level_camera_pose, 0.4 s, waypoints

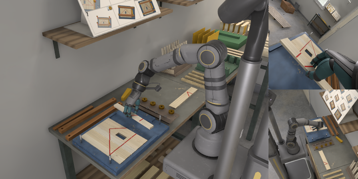R -13 724 946, 0 100 1, -71 0 -71, 19, tips 13 24 104, 18 56 105, 4 55 105. Base. Camera 807, 0 53 85, 100 1 0
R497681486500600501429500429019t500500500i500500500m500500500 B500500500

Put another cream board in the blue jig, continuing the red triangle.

R495689484499600500434500424004t501515496i500491498m500495498
